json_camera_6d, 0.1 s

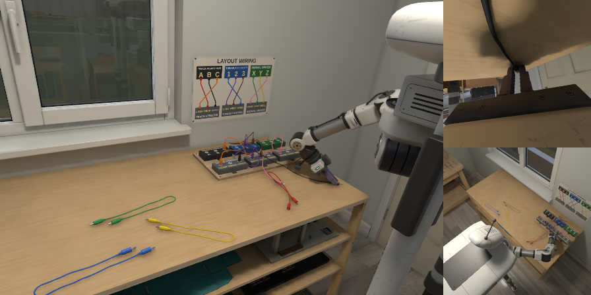R 467 139 1227, 68 73 8, 30 -37 88, 11. Base. Camera 616, 7 -91 -41
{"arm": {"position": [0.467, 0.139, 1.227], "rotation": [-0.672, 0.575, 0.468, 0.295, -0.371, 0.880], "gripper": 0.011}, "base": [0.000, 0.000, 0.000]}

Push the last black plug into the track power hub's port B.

{"arm": {"position": [0.467, 0.137, 1.227], "rotation": [-0.672, 0.575, 0.467, 0.295, -0.371, 0.880], "gripper": 0.000}, "base": [0.000, 0.000, 0.000]}
